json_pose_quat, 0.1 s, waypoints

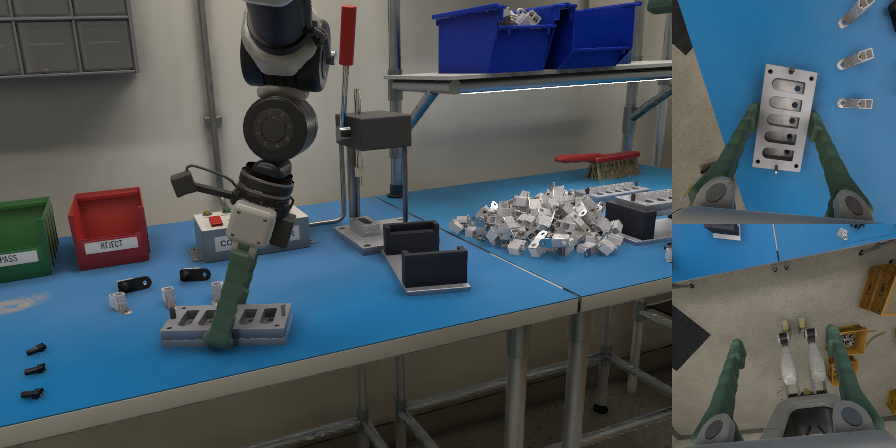R 430 51 361, 0 0 -100, 0 -100 0, 124. L 686 503 19, 13 32 -94, 92 -39 0, 72. Camera 22 592 320, 91 -32 -27, -35 -94 -5
{"right": {"position": [0.430, 0.051, 0.361], "rotation": [0.000, 1.000, 0.000, 0.000], "gripper": 0.124}, "left": {"position": [0.686, 0.503, 0.019], "rotation": [0.097, -0.821, -0.544, -0.143], "gripper": 0.072}}

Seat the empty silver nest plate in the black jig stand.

{"right": {"position": [0.431, 0.051, 0.361]}, "left": {"position": [0.687, 0.503, 0.021], "rotation": [0.095, -0.822, -0.543, -0.143], "gripper": 0.063}}
